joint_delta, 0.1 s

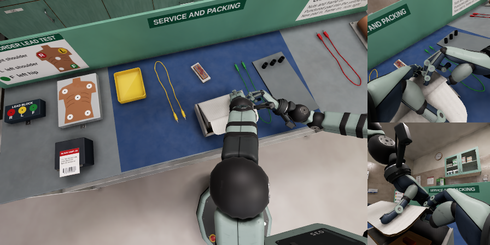R joints 88 39 47 91 -48 -4 -45, 563 -31 133, 9 93 -36, 81 14 57, 2, tips 9 28 104, 19 41 104, 6 45 103, -8 36 47. L joints 130 -3 27 92 5 -11 21, 553 -27 112, -23 -40 -89, -97 4 24, 81, tips 14 30 91, 18 -108 92, 3 -108 93, -10 -108 90. Torso joints 743. Base. Camera 350 261 779, 29 -5 -95, -24 -97 -2

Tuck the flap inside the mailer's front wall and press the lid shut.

R504501499504502501502498t509528487i499497499m498486491r500500500 L512499492545495613482500t495498501i500501500m500500500r499501501 B500500500
